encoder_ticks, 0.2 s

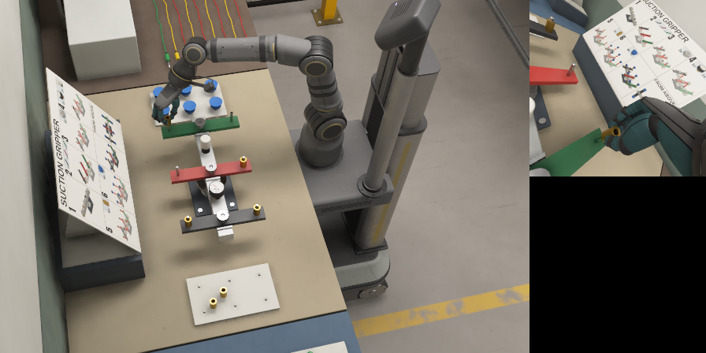R joints -6 5 -22 93 30 55 -49, 510 -34 977, 1 1 -100, 92 39 1, 10, tips 13 28 104, 20 50 105, 5 51 105. Torso joints 390. Base. Camera 602 1211 2491, -17 -54 -82, -97 23 5
1978,2103,1802,3103,2388,2677,1488,10,13,28,104,20,50,105,5,51,105,390,0,0,2048

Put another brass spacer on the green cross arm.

1978,2105,1803,3116,2394,2664,1479,0,13,41,100,19,44,103,5,45,102,390,0,0,2048
